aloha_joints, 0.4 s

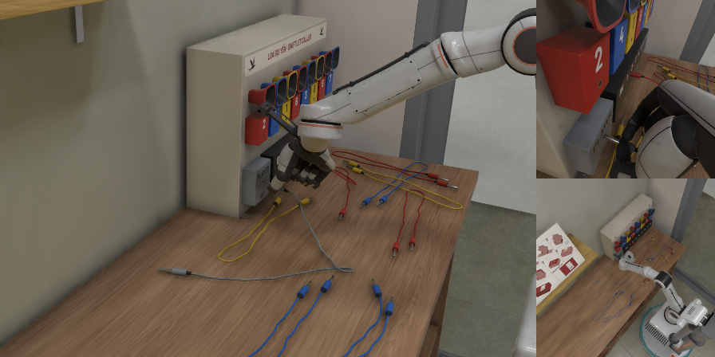R joints -3 27 97 -71 54 125, 760 -96 69, 46 2 -89, 3 -100 -1, 0, tips 26 51 155, 26 79 157, 9 64 89, -14 61 79, -31 60 72. Torso joints 425. Base. Camera 173 1243 684, 39 -84 -37, -90 -43 4
[-0.055, 0.475, 1.693, -1.246, 0.936, 2.178, 0.00, 0.026, 0.051, 0.155, 0.026, 0.079, 0.157, 0.009, 0.064, 0.089, -0.014, 0.061, 0.079, -0.031, 0.060, 0.072, 0.425, 0.000, 0.000, 0.000]

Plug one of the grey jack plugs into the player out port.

[-0.055, 0.485, 1.672, -1.238, 0.944, 2.162, 0.00, 0.026, 0.062, 0.149, 0.028, 0.068, 0.152, 0.009, 0.064, 0.090, -0.014, 0.061, 0.080, -0.030, 0.059, 0.072, 0.425, 0.000, 0.000, 0.000]
